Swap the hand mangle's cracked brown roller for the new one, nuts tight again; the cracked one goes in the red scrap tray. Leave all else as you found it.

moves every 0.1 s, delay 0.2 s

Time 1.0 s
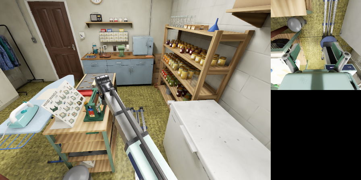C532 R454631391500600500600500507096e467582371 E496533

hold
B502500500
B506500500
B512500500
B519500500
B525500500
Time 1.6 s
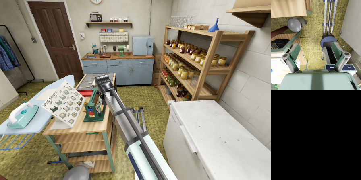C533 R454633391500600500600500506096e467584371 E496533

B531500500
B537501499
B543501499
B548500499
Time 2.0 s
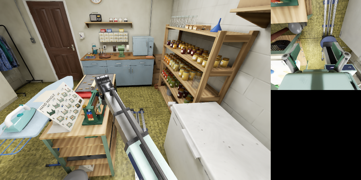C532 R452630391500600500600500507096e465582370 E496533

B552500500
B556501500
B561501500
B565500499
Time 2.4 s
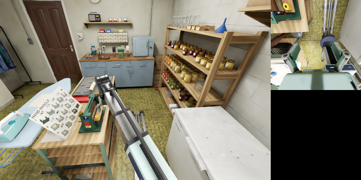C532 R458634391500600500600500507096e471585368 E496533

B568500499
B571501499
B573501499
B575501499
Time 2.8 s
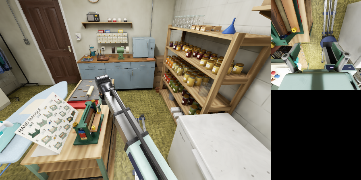C532 R454632389500600500600500506096e468583366 E496533

B577501499
B578501500
B578501500
B577501499
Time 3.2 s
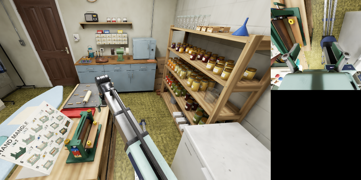C533 R453632393500600500600500507096e466583369 E496533

B576501499
B575501499
B573501499
B571501499
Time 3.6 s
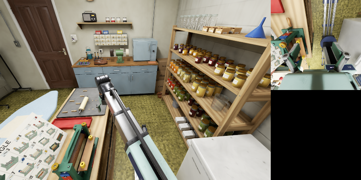C533 R451632392500600500600500508096e465584368 E496533

B568501500
B565501500
B561501499
B557501499
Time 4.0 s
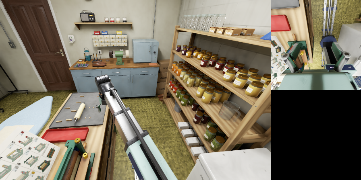C533 R451633393500600500600500507096e464584373 E496533

B553501500
B548501500
B542501500
B536501499
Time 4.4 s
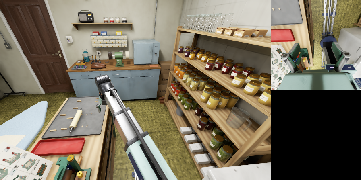C532 R451628393500600500600500508096e465580371 E496533

B531500499
B525500500
B519501500
B513501500
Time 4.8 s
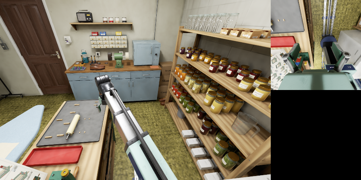C533 R451632388500600500600500508096e464583367 E496533

hold
hold
hold
hold
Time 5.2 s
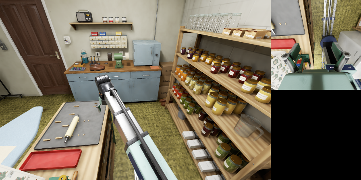C532 R452631390500600500600500506096e465582370 E496533

hold
E504501
E522507
E552517
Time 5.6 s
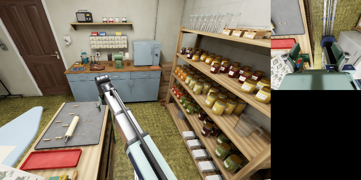C532 R452631390500600500600500506096e465582370 E496533

E587528
E617538
E635543
E638544
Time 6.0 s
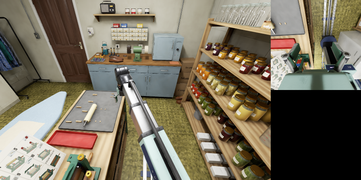C536 R481631394500600500600500491096e491582372 E505536

E626540
E600532
E564521
hold
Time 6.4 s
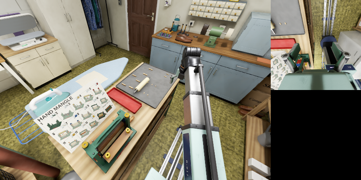C546 R574628382500600500579500439096e571579358 E541547

hold
hold
hold
hold
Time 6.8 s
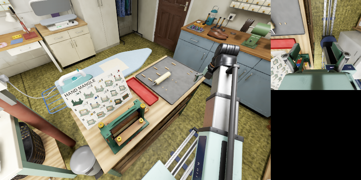C550 R603624365500600500564500423096e594576343 E550550

hold
R497494499500501500460
R492488498500504500460
R477484494500510500460
R459485490500518500500
R441490485500526500463
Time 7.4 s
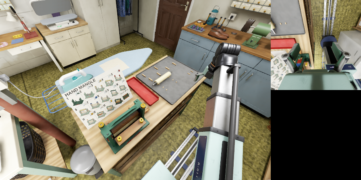C550 R602623364500600500563500423095e594574342 E550550

R428494482500533500500
R422498479500538500500
R420501479500540500500
R419502479500541501500
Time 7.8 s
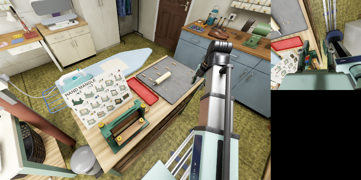C550 R586619360500600500542500409043e580571338 E550550

R419502479500541501500
R419502479500541501500
R419502479500541501500
R422501480500541501500
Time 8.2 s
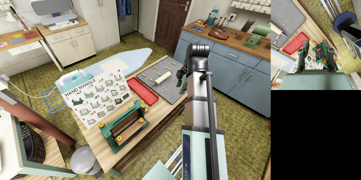C550 R560619354501600500499500400043e558572331 E550550

R426501481500541501500
R433502483500541501500
R440503485500540501500
R449506487500538501500
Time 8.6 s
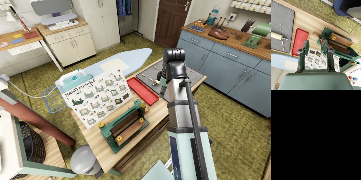C550 R535620347501600500455500411043e537573324 E550550

R457509489500535501500
R468513492500528500500
R477515495500520500500
R487514497500512500500
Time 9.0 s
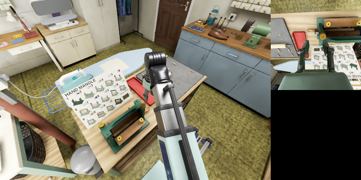C550 R517621342500600500422500438043e522574320 E550550

R494512499
hold
hold
hold
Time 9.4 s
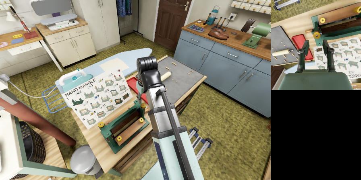C550 R511626341501600500412501453043e517578319 E550550

hold
R500506498
R500513497
R500522496
R500528497
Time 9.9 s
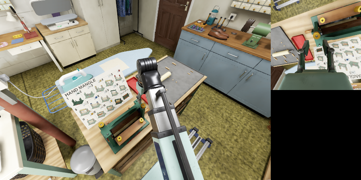C550 R511627341500600500411500454043e517579318 E550550

R500528498
R500525499
R500518499
R500512500
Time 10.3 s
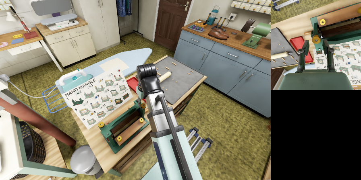C550 R511635340500600500411500454043e517586317 E550550

R500507500
hold
hold
R500500500500500501478
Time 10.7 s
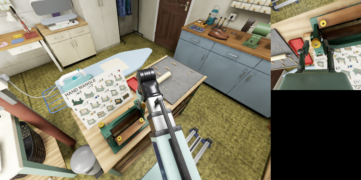C550 R511640340500600500411500454043e517590317 E550550

hold
hold
hold
R500500500
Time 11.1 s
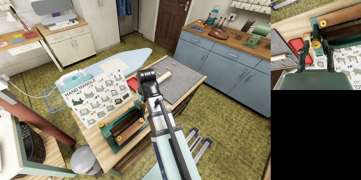C550 R511640340500600500411500454036e518590317 E550550

hold
hold
R500500500500499500490
hold
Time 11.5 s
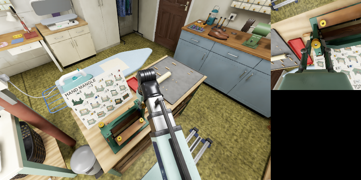C550 R511640340499600500411500454028e518590317 E550550

hold
hold
hold
hold
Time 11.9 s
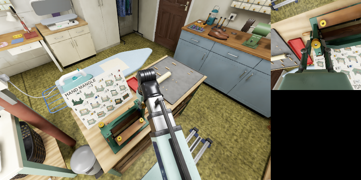C550 R511640340499600500411500453028e518590317 E550550

hold
R500500500500475500500
R500500500500450500500
R500500500500429500500
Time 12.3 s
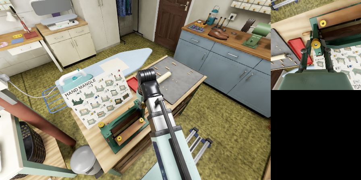C550 R511640340499600500412500453028e518590317 E550550

R500500500500422500500
R500500500500420500500
R500500500500420500500
R500500500500419500500
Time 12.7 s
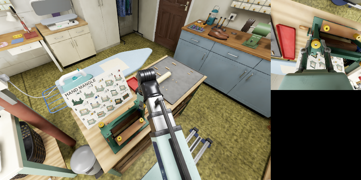C550 R511640340500600500456500410028e517590317 E550550

R500500500500419500500
R500500500500419500500
R500500500500419500500
R500500500500419500500
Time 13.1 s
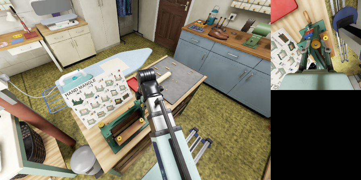C550 R511640340500600500543500410028e517590317 E550550

R500500500500419500500
R500500501500419500500
R500500501500419500500
R500500501500419500500
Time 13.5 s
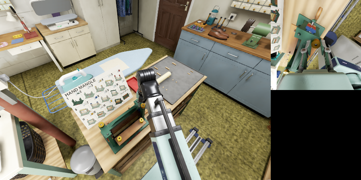C550 R511640340500600500597500478028e517590317 E550550

R500500501500419500500
R500500501499420500500
R500500501499420500500
R500500500499419500500
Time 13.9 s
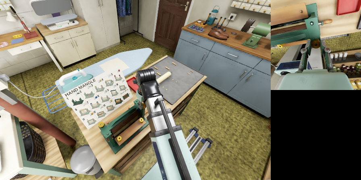C550 R511640340500600500578500562028e517590316 E550550

R500500500500419500500
R500500500500419500500
R500500500499419500500
R500500500499419500500
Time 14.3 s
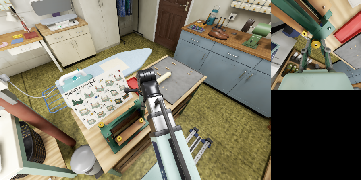C550 R511640340500600500500500600028e517590316 E550550

R500500500499419500500
R500500500500419500500
R500500500500427500511
R500500500500469500500
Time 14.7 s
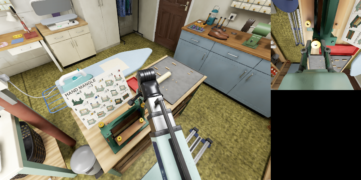C550 R511640340500600500422500562028e517590317 E550550

R500500500500518500500
R500500500500557500500
R500500500500574500500
R500500500500579500500
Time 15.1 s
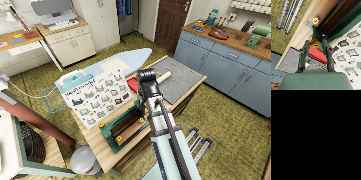C550 R511640340500600500401500514039e517590317 E550550

R500500500500580500500
R500500500500581500500
R500500500500581500500
R500500500500581500500
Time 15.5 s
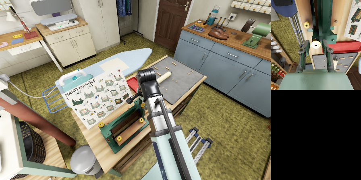C550 R511640340500600500449500586039e517590317 E550550

R500500500500580500500
R500500500500580500500
R500500500500581500500
R500500500500581500500
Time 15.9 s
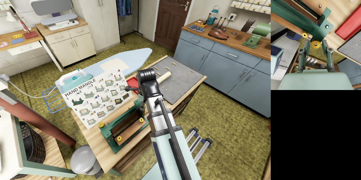C550 R511640340500600500535500594039e517590317 E550550

R500500500500581500500
R500500500500581500500
R500500500500581500500
R500500500500581500500
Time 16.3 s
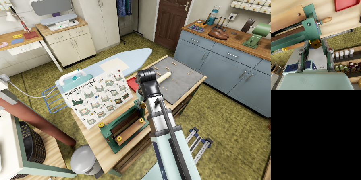C550 R511640340500600500591500541039e517590317 E550550

R500500500500580500500
R500500500500580500500
R500500500500581500500
R500500500500581500500
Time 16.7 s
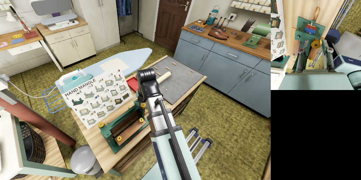C550 R511640340500600500583500444039e517590317 E550550

R500500500500581500500
R500500500500581500500
R500500500500581500500
R500500500500581500500
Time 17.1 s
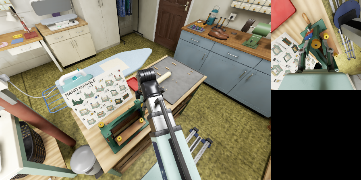C550 R511640340500600500519500402039e517590317 E550550

R500500500500576500500
R500500500500555500500
R500500500500531500500
hold
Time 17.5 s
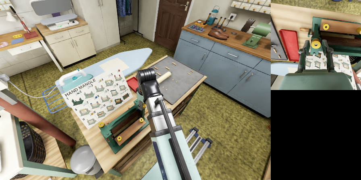C550 R511640340500600500428500431039e518590317 E550550

hold
hold
hold
R500500500500475500482
